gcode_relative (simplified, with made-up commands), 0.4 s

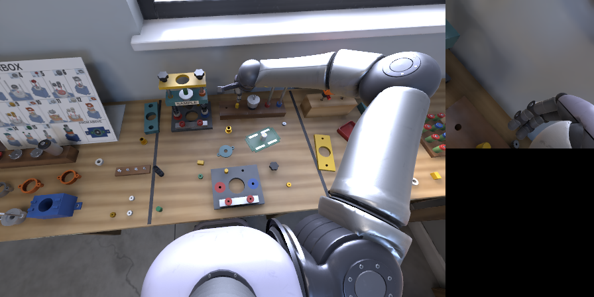R 593 -116 110, -1 0 -100, 100 -5 -1, 28, tips 13 19 105, 20 60 106, 5 60 106, -8 33 55. Base. Head -6 63. Camera 114 -8 615, 45 -4 -89, -10 -99 0

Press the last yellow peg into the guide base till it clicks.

G91 G1 X2.2 Y-0.6 Z-6.2 A0.1 B0.4 C1.0 S28.4
